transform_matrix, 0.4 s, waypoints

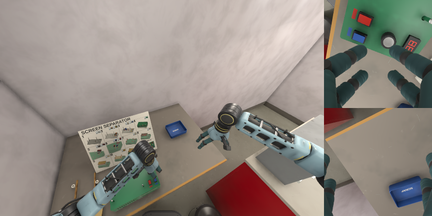R 418 -259 267, 0 0 -100, 0 100 0, 112, tips 19 -66 131, 19 66 131, -19 66 131, -19 -66 131. L 337 53 142, 2 -7 -100, 69 72 -3, 26, tips 19 21 131, 19 -21 131, -19 -21 131, -19 21 131. Base. Head 0 43. Camera 136 -2 785, 73 0 -68, 0 -100 0
right matrix: -1.000 -0.002 0.000 0.418 -0.002 1.000 0.001 -0.259 0.000 0.001 -1.000 0.267; gripper: 0.112; thumb: 0.019 -0.066 0.131; index: 0.019 0.066 0.131; middle: -0.019 0.066 0.131; ring: -0.019 -0.066 0.131
left matrix: -0.721 0.693 0.021 0.337 0.691 0.720 -0.065 0.053 -0.060 -0.033 -0.998 0.142; gripper: 0.026; thumb: 0.019 0.021 0.131; index: 0.019 -0.021 0.131; middle: -0.019 -0.021 0.131; ring: -0.019 0.021 0.131
base: 0.000 0.000 0.000
head: 0.000 0.751

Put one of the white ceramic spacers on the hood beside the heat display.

right matrix: -1.000 -0.002 0.001 0.418 -0.002 1.000 -0.001 -0.259 -0.001 -0.001 -1.000 0.267
left matrix: -0.814 -0.581 0.031 0.373 -0.581 0.814 -0.012 0.210 -0.018 -0.028 -0.999 0.133
